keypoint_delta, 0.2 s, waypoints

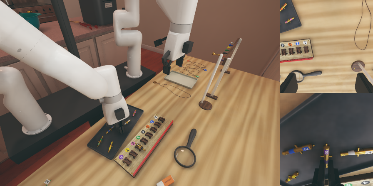R -84 511 361, 14 96 -23, 85 0 53, 6. L 146 290 518, 0 100 0, 70 0 71, 89. Camera 545, 0 65 76, 100 -1 0

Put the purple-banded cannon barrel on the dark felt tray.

R499501500491500493513500507 L500500500
